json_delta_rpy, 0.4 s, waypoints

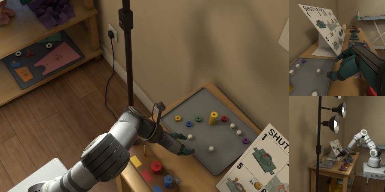R 513 -74 104, 73 -18 -66, -24 -97 0, 23, tips 13 14 104, 13 64 105, 5 36 62. Base. Camera 33 -413 1214, 37 43 -83, 76 -66 0

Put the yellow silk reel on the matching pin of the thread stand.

{"arm": {"position": {"x": 145.5, "y": 35.9, "z": -26.2}, "rotation": {"roll": -0.3, "pitch": -1.2, "yaw": 12.5}, "thumb": {"thumb_x": 0.1, "thumb_y": 0.4, "thumb_z": 0.0}, "index": {"index_x": 0.0, "index_y": -0.7, "index_z": 0.0}, "middle": {"middle_x": 0.0, "middle_y": 0.1, "middle_z": 0.2}}, "base": {"forward": 0.1, "left": -0.1, "turn_left": 0.0}}
